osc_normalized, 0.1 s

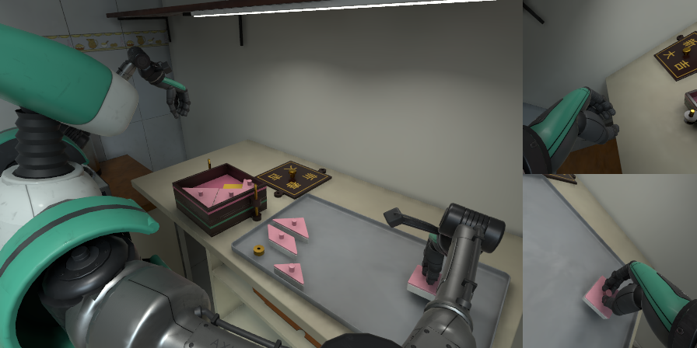R 583 -426 59, 0 0 -100, 95 32 0, 6, tips 15 36 124, 24 57 126, 6 59 125, -10 41 60, -21 41 54. L 529 429 245, 1 -1 -100, -98 -18 -1, 18, tips 15 -30 124, 21 -63 125, 4 -63 125, -12 -64 121, -28 -65 109. Base. Camera 37 -533 529, 59 66 -46, 73 -68 -3

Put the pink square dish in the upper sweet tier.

[-0.009, 0.129, 0.075, 0.001, 0.000, 0.038, 1.00, 0.005, 0.007, -0.001, 0.000, 0.000, 0.000, 0.000, 0.000, 0.000, 0.000, 0.000, 0.000, 0.000, 0.000, 0.000, 0.000, 0.000, 0.000, 0.000, 0.000, 0.000, 0.62, 0.000, 0.000, 0.000, 0.000, 0.000, 0.000, 0.000, 0.000, 0.000, 0.000, 0.000, 0.000, 0.000, 0.000, 0.000, 0.000, 0.000, 0.000]
